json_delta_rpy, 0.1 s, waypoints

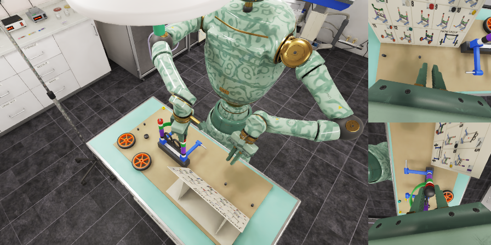R 529 66 236, 2 0 -100, 94 34 2, 25. L 429 251 129, 52 -9 -85, -17 -99 0, 14. Base. Camera 878 424 958, -44 -44 -78, -69 73 -2

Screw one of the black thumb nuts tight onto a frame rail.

{"right": {"position": {"x": -0.1, "y": 0.6, "z": 0.5}, "grip": 0.30}, "left": {"position": {"x": -0.2, "y": 0.2, "z": 0.1}, "rotation": {"roll": -0.2, "pitch": 0.5, "yaw": 0.3}}, "base": {"forward": -0.5, "left": 0.0, "turn_left": 0.0}}
